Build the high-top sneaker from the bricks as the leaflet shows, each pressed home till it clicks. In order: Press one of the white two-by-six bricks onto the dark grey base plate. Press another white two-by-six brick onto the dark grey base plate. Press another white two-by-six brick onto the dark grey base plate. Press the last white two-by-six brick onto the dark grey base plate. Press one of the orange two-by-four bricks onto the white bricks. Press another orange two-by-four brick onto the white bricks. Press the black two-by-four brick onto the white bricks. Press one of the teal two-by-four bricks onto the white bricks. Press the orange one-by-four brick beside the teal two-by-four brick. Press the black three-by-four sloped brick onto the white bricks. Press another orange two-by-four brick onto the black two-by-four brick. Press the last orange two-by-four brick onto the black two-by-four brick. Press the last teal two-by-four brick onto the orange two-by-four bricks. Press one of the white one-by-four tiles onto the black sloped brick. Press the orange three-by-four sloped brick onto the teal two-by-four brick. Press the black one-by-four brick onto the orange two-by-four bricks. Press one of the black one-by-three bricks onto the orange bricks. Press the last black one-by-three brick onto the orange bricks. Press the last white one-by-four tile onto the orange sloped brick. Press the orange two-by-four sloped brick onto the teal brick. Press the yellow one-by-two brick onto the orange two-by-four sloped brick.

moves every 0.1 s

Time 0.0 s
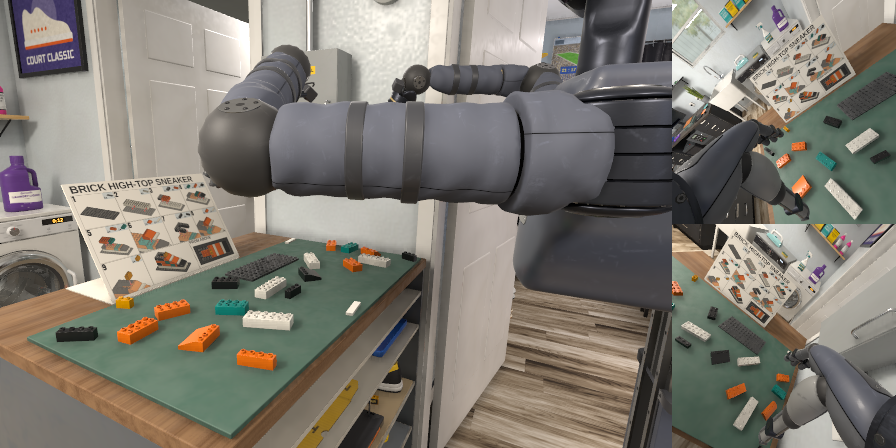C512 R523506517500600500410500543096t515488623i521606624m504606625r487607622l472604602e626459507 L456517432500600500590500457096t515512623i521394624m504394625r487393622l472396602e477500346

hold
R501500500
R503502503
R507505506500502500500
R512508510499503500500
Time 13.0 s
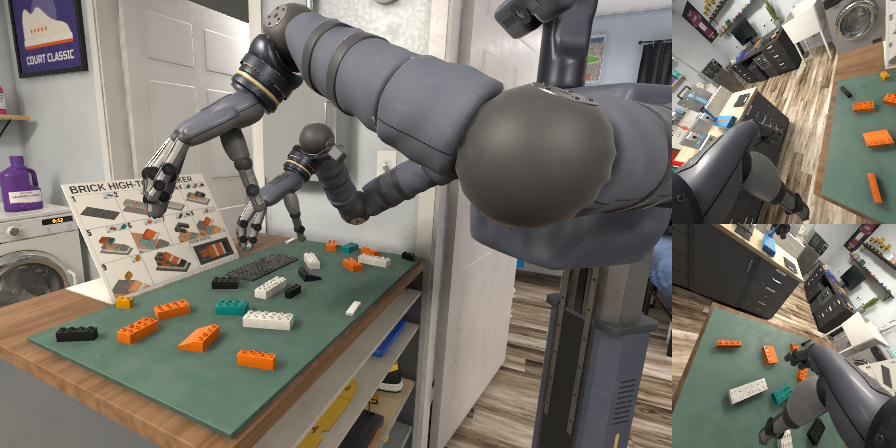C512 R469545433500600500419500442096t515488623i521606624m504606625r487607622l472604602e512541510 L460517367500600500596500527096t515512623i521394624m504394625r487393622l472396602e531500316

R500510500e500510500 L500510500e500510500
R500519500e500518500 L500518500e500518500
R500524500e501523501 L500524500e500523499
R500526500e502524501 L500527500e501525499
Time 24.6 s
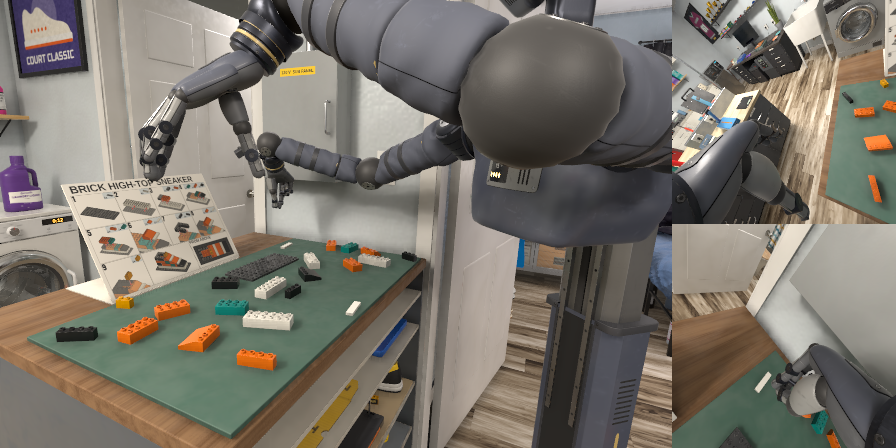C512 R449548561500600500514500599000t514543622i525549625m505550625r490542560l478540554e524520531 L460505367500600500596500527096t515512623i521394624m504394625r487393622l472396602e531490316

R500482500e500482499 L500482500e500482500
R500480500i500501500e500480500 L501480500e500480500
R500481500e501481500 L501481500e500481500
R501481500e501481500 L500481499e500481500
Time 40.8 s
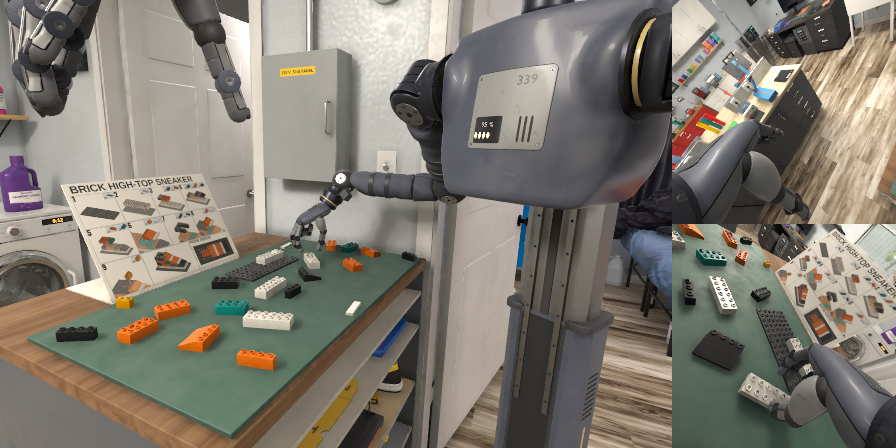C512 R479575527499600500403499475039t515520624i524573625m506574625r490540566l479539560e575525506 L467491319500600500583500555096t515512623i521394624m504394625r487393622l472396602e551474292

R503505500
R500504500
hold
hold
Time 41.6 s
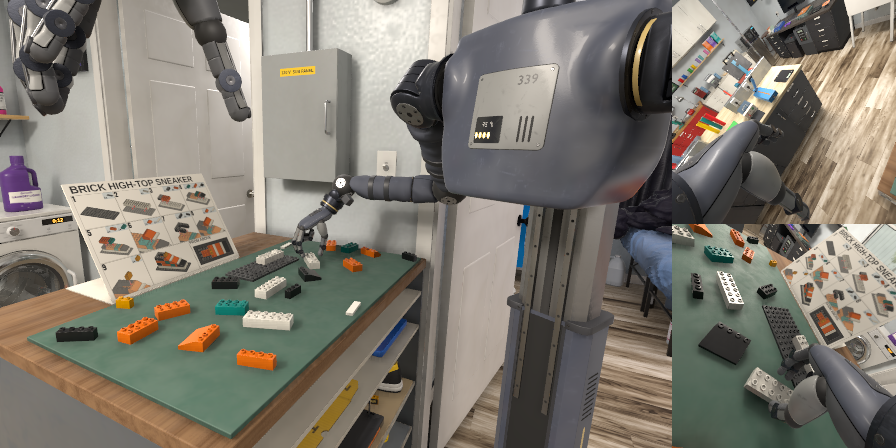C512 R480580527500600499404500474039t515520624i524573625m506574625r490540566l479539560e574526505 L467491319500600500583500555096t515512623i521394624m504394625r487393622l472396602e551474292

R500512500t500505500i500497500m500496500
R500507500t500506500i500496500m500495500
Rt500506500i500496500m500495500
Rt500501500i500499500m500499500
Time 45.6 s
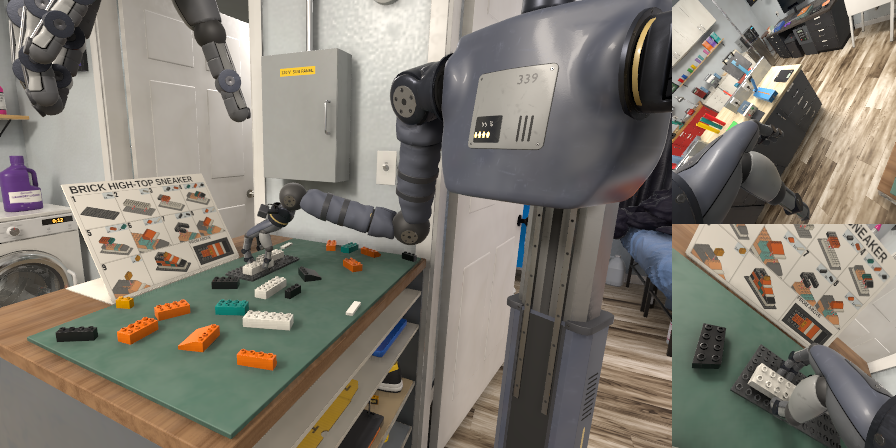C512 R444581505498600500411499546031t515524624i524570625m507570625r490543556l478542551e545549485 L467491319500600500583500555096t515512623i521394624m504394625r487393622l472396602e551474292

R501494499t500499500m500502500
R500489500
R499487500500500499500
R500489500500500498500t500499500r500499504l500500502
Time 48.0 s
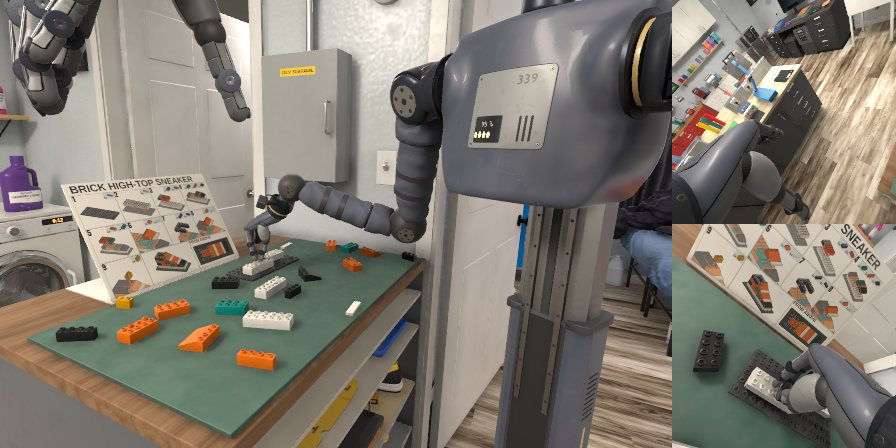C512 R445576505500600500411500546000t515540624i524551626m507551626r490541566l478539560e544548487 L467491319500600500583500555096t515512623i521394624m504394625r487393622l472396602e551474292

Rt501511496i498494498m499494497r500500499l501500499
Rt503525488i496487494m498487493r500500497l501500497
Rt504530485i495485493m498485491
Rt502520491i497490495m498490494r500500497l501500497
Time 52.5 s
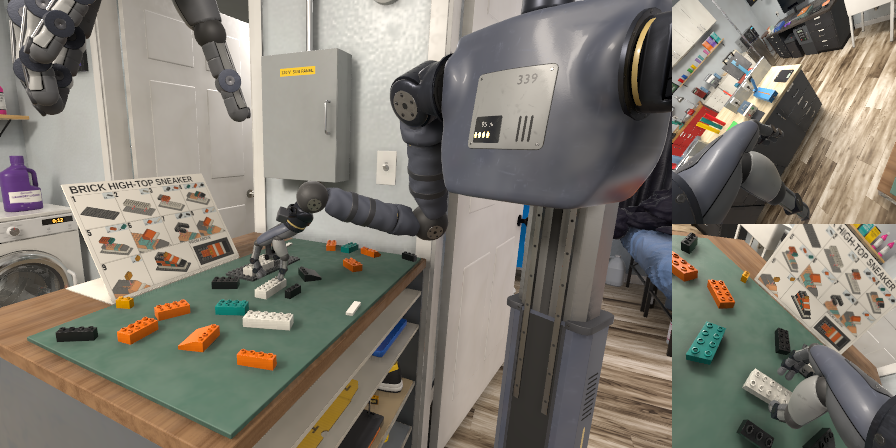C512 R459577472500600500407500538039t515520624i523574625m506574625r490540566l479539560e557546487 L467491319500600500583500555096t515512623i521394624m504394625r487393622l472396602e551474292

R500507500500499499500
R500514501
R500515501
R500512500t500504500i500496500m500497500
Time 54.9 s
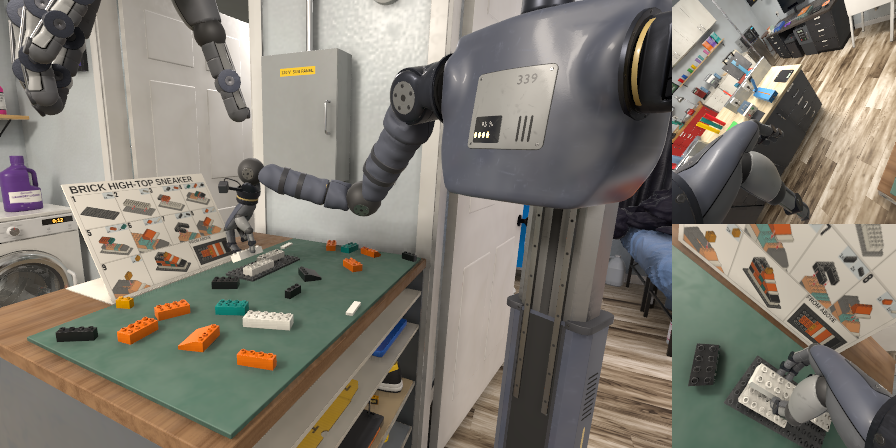C512 R435573508537591482419541542028t515525624i524568625m506569625r490542558l478541552e516533502 L467491319500600500583500555096t515512623i521394624m504394625r487393622l472396602e551474292

R497506505t502518496i499491498m500492498
R499506501t502520495i499490498m500491497r500501499l500500499
Rt502518495r500500498
Rt501514496i499491498m499492497
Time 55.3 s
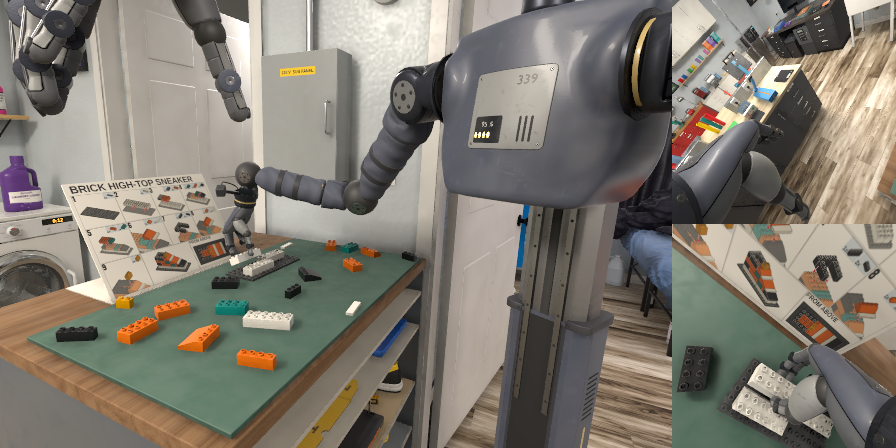C512 R434576510538591482420542543026t515527624i524568626m507568625r490543557l478541552e514533502 L467491319500600500583500555096t515512623i521394624m504394625r487393622l472396602e551474292

Rt501512497i499493498m499494498r500500499
Rt501510498i499494499m500495499
R501501500t501509498i499495499m500496499
R502506500500501498500t501508498
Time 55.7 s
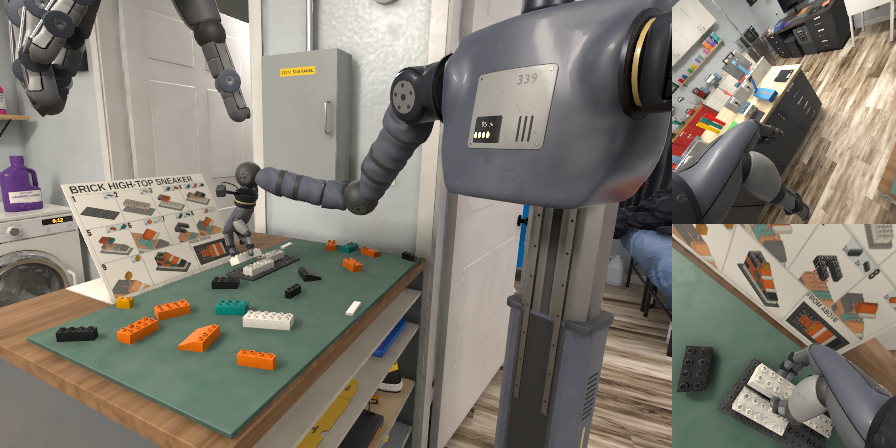C512 R434576510537591482420541543027t515526624i524568626m506568625r490543556l478541551e515533502 L467491319500600500583500555096t515512623i521394624m504394625r487393622l472396602e551474292

R503511501501501497500
R502510501t501507499i500496499m500496499
R502507500r500500501l501500501
R502504501t501508499i500495499
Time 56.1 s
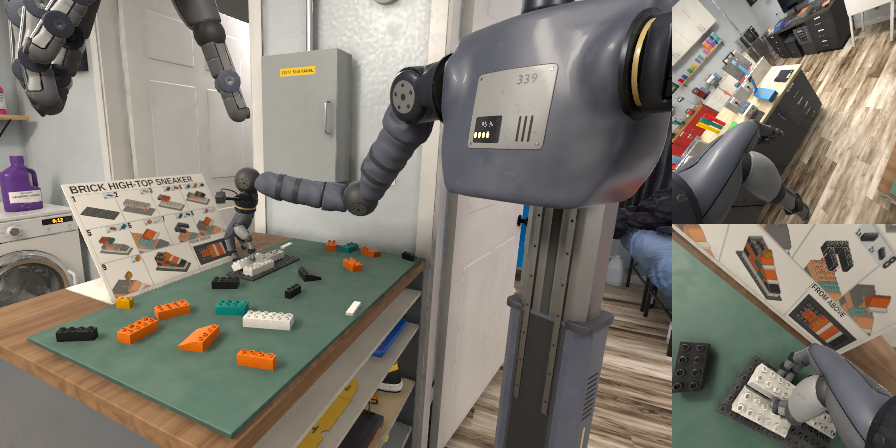C512 R435580510540590483421543544028t515525624i524568626m506568625r490543556l478541551e515534501 L467491319500600500583500555096t515512623i521394624m504394625r487393622l472396602e551474292

R503501501t501506499i499497499m500497499
Rt500502500i500499500m500499500r500500499l500500499
Rt500499500i500501500m500501500
Rt500498500i500503500m500502500
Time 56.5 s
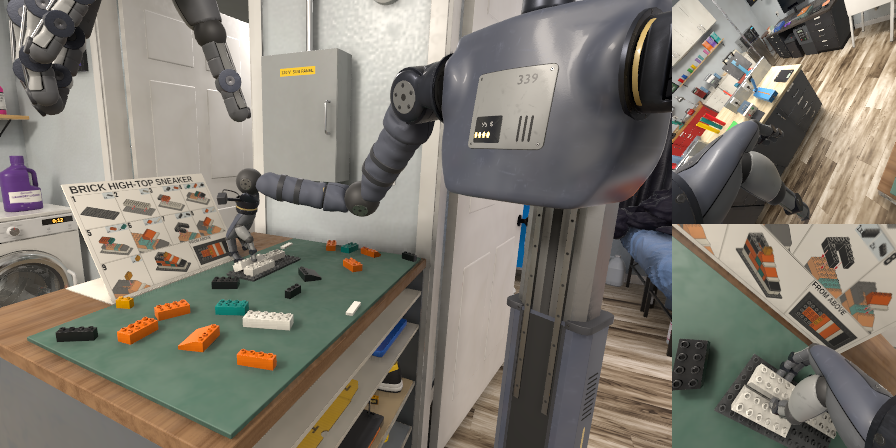C512 R436580510540590483421543544029t515524625i524568625m506568625r490542557l478541551e515534501 L467491319500600500583500555096t515512623i521394624m504394625r487393622l472396602e551474292

Rt500497499i500504500m500503500
Rm500503500
Rt500499500
R500500501i500503501
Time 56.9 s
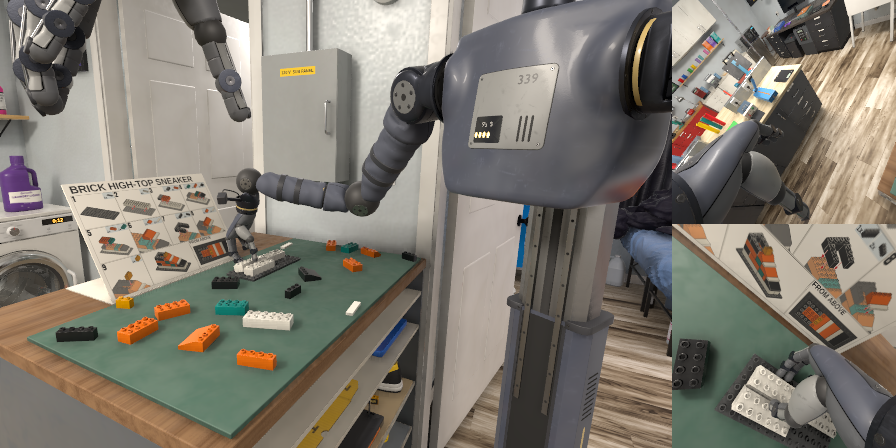C512 R436580510540590483421543544034t515521624i524569625m506572625r490542556l478541551e515534501 L467491319500600500583500555096t515512623i521394624m504394625r487393622l472396602e551474292

Ri500504501e500497503
R500499500
R501499500
R501496500
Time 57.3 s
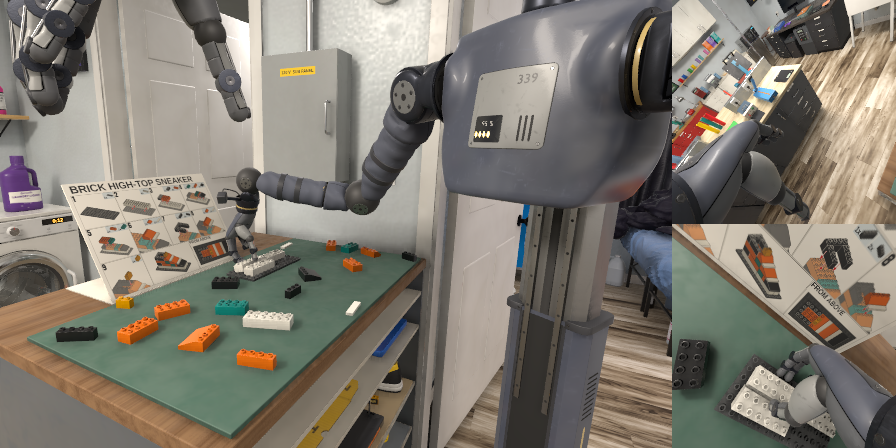C512 R436579510540590483421543544035t515521625i524572626m506572625r490542556l478541551e516533502 L467491319500600500583500555096t515512623i521394624m504394625r487393622l472396602e551474292

R501493500500500501500
R501490499503500507500r500499502l500499501
R503490498506500513500i500499500r500499504l501498505
R505491498507500516500l500499504
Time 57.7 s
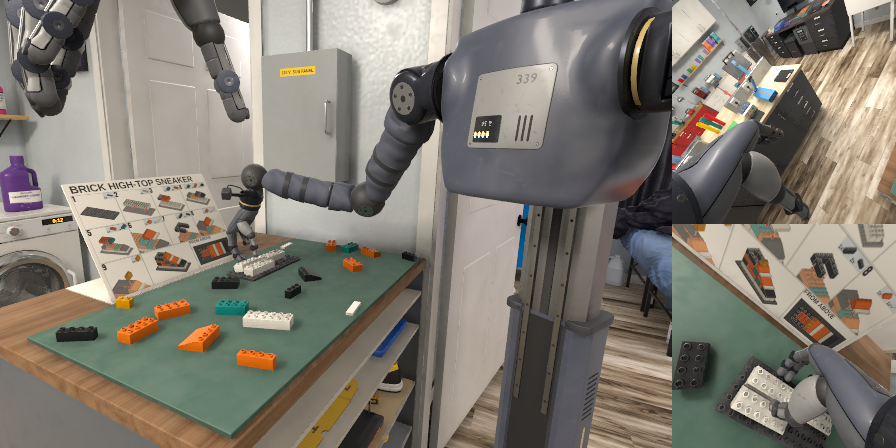C512 R436576510530594487417533545036t515521625i524573626m506572625r490541558l478540552e521535502 L467491319500600500583500555096t515512623i521394624m504394625r487393622l472396602e551474292

R507493497507499517500t500505500i500493499m500495500r500499508l501499507
R506497497506499514500t500506500i500492500
R504500498504500511500t500506500m500495500
R503501499504500510500t500505500i500494500m500495500
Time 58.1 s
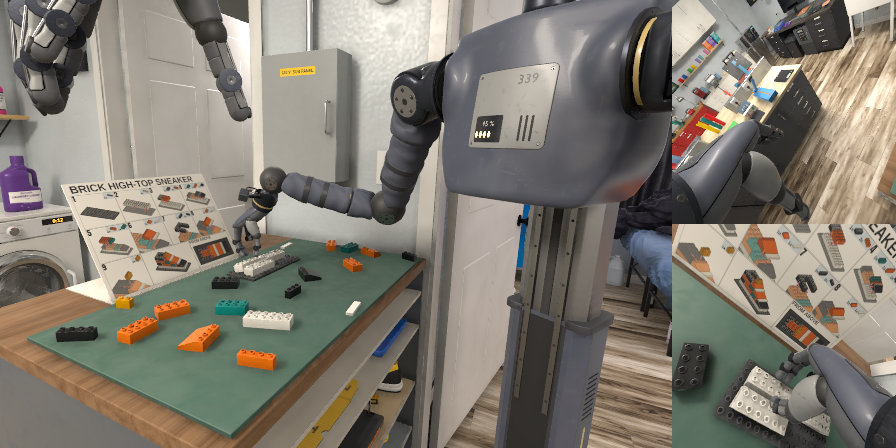C512 R438575509510599496412510547025t515527625i524566626m506567625r490540566l479539559e533540500 L467491319500600500583500555096t515512623i521394624m504394625r487393622l472396602e551474292

R503501499504500510500t500505500i500493500m500495500
R502500499503500506500t500505500i500493500m500495500
R502500499501500502500t500505500i500493500m500494500
Rt500505500i500493500m500495500
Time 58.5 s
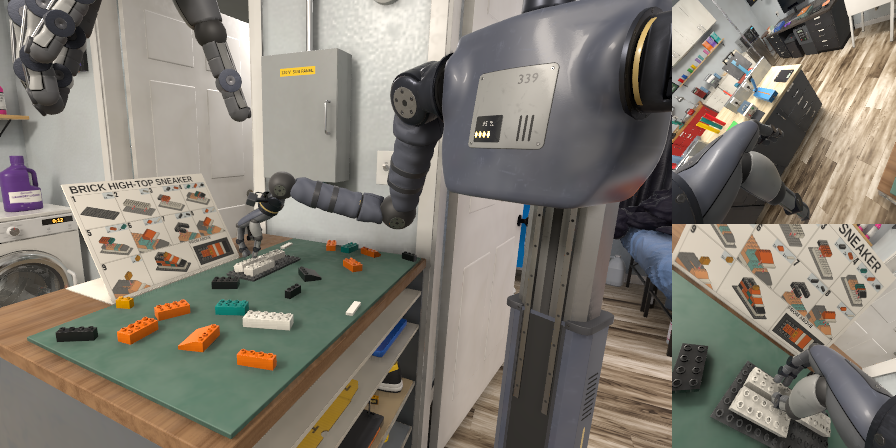C512 R438575509500600500412500547012t515532625i524558626m506561626r490540566l479539559e539541498 L467491319500600500583500555096t515512623i521394624m504394625r487393622l472396602e551474292

Rt500505500i500493500m500494500
Rt500505500i500494499m500494500
R500500500t500506500m500494500
R500502500t499506499m500495499
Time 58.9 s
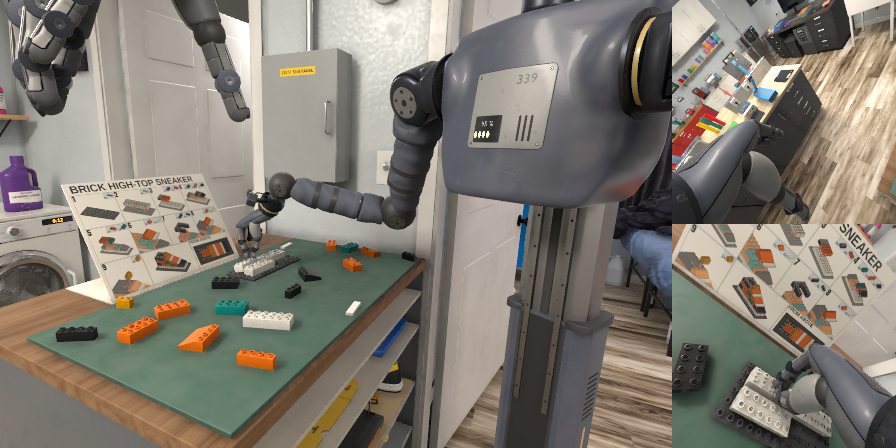C512 R438575509500600500412500547000t516538625i524550625m506554626r490540566l479539559e539542498 L467491319500600500583500555096t515512623i521394624m504394625r487393622l472396602e551474292

R500505500t500505498i499498499
R501512500t502518493i497492497m499492496r500500498l500500499
R501518500t504531483i495484492m498485491r500500497l500500497
R501519500t505535481i495481491m498486492l501500497
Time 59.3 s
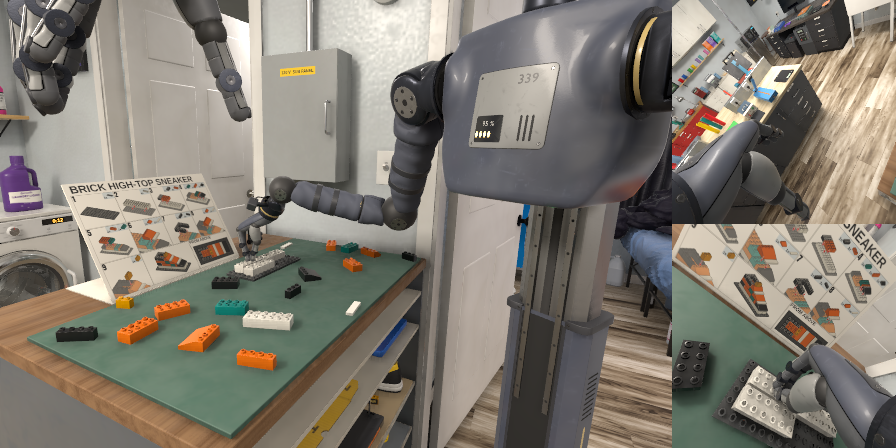C512 R438578509499600500412499547000t515541624i523548625m506547622r490540564l479539558e539542497 L468491318500600500583500555096t515512623i521394624m504394625r487393622l472396602e551474292

R502522500t506542474i493479489m498485491r500500497
R502522500i493480489r500500497l501501498
R502520501l500500498
Rr500500497l500500498
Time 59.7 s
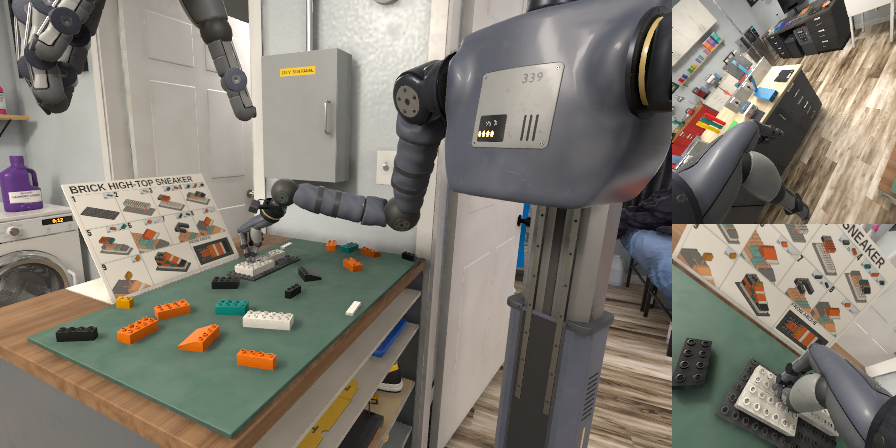C512 R439578508498600501412498547000t515542624i523545624m506544621r490540561l479540555e540543496 L468491318500600500583500555096t515512623i521394624m504394625r487393622l472396602e551474292

R502517501t506540476i493482490m499488492l500500498
R501507502t504531484i496488494m499493496r499500500l501500500
R499496503t502512495i499500499m500503501r500500502l500500502
R497489503t500488501i500515501m501517503r500500506l500499506
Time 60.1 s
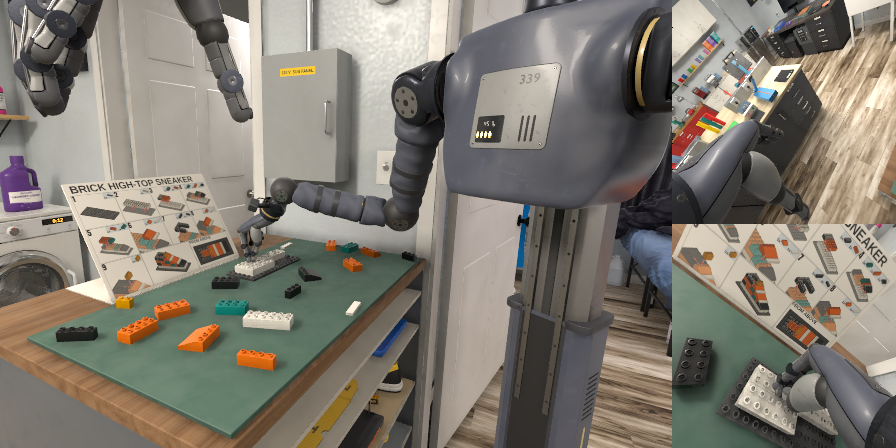C512 R439578508500600500412500547000t515543623i523549625m506546622r490540560l479540554e540542496 L467491318500600500583500555096t515512623i521394624m504394625r487393622l472396602e551474292

R498485501t500476501i501524500m501527503
R501484500i502522501
R501486499i500515500m500515501r500500502
R500493499t500495500
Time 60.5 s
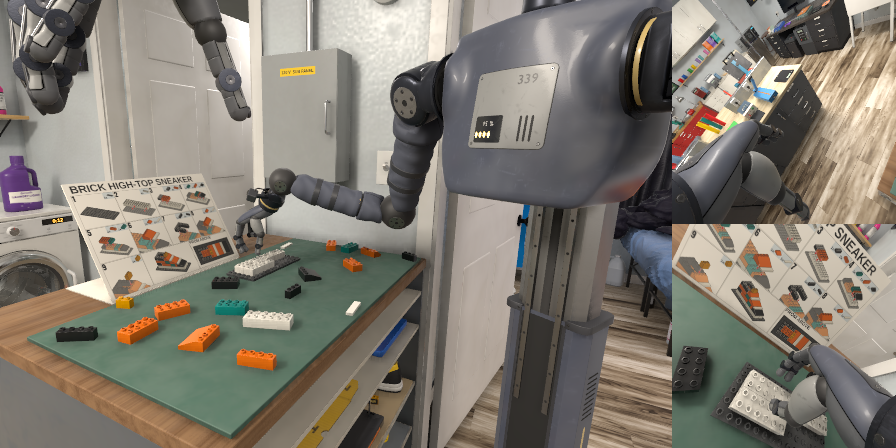C512 R438572509500600500412500547036t515521624i524572626m507572625r490540565l479539559e538541498 L467491318500600500583500555096t515512623i521394624m504394625r487393622l472396602e551474292

hold
hold
hold
R504499492500494500500
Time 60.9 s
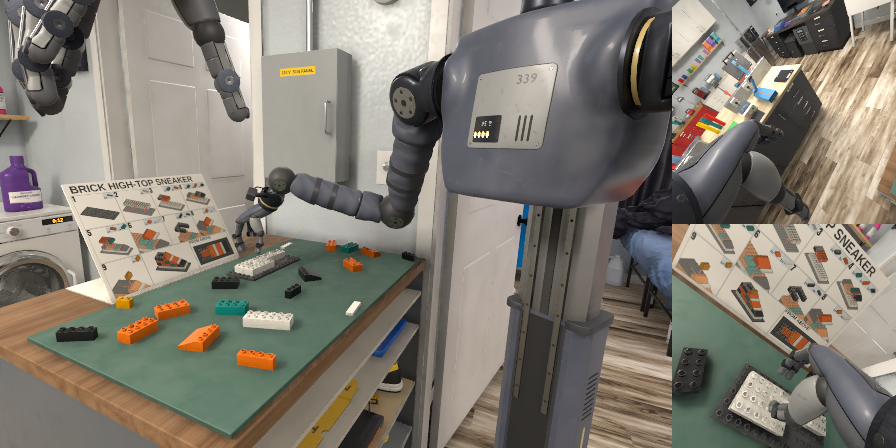C512 R438571509500600500412500547039t515520624i523574625m506574625r490540566l479539560e538541498 L467491319500600500583500555096t515512623i521394624m504394625r487393622l472396602e551474292

R507498483500488500500
R511498471500480500500
R514498460500472500500e518490513
R517498452500467500500e517487517
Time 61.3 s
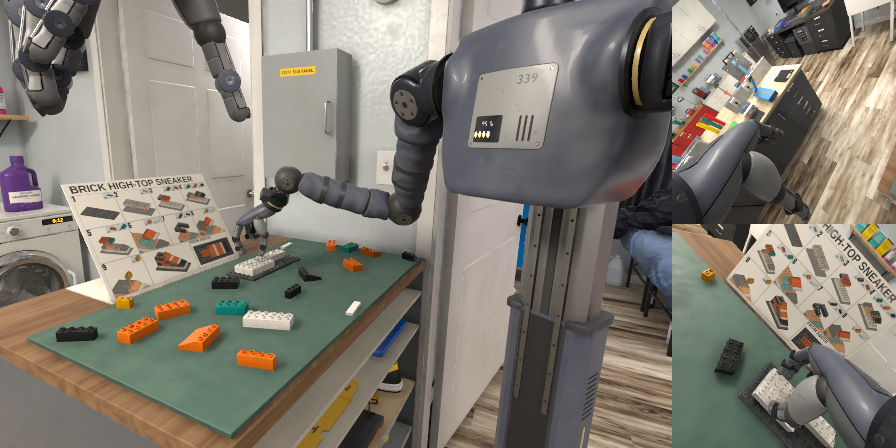C512 R442571497500600501402500520039t515520624i523574625m506574625r490540566l479539560e544539501 L467491319500600500583500555096t515512623i521394624m504394625r487393622l472396602e551474292

R519498448499464500500
R519499446499462500500
R519500446499462500500
R519502446499463500500
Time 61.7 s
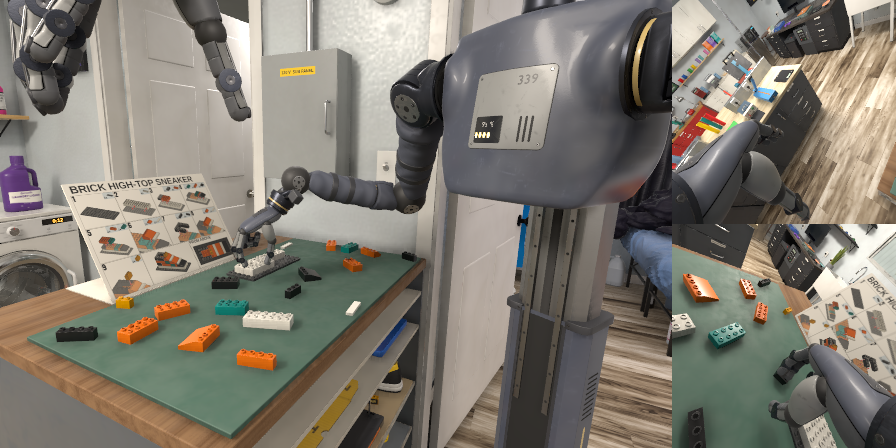C512 R450570474500600501406500465039t515520624i523574625m506574625r490540566l479539560e547532509 L467491319500600500583500555096t515512623i521394624m504394625r487393622l472396602e551474292

R519503446499463500500
R519504446500462500500
R519505446500462500500
R518506448499464500500
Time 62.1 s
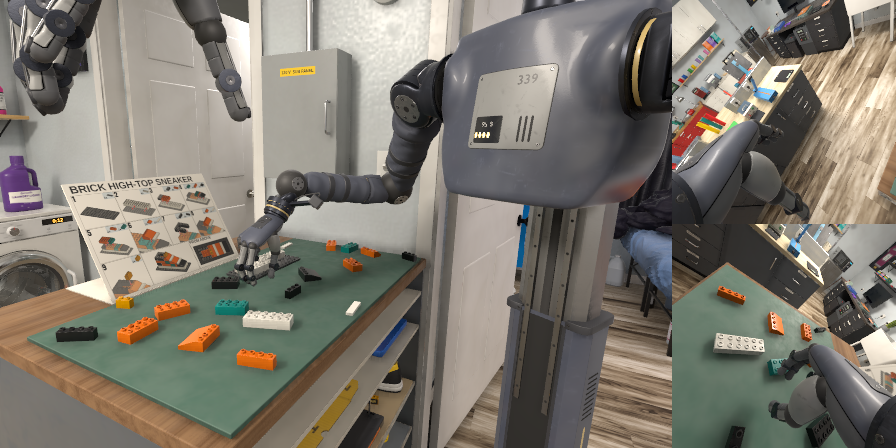C512 R458572450500600501439501421039t515520624i523574625m506574625r490540566l479539560e537527514 L467491319500600500583500555096t515512623i521394624m504394625r487393622l472396602e551474292

R517507451499467500500e464498496
R514507459499471499500e467501492
R511505467499477499500
R508503477500483500500
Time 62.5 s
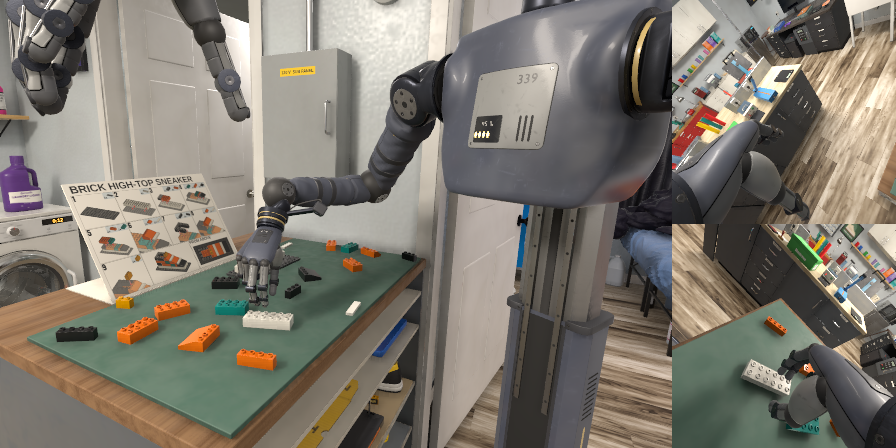C512 R464575432500600500478500402039t515520624i523574625m506574625r490540566l479539560e523527511 L467491319500600500583500555096t515512623i521394624m504394625r487393622l472396602e551474292

R505503485500489500500
R503503493499495500500
R501504498
R500503500
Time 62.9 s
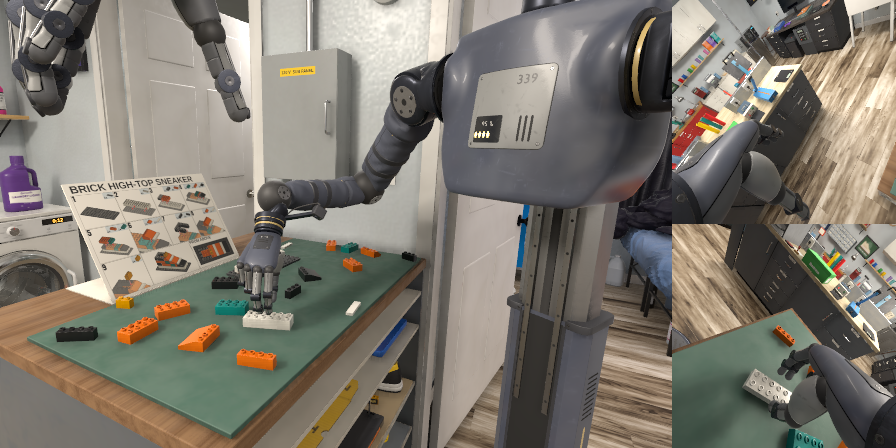C512 R466576428500600500488500401039t515520624i523574625m506574625r490540566l479539560e519527510 L467491319500600500583500555096t515512623i521394624m504394625r487393622l472396602e551474292

R500501500500500500500
hold
hold
R499507500
R499514500
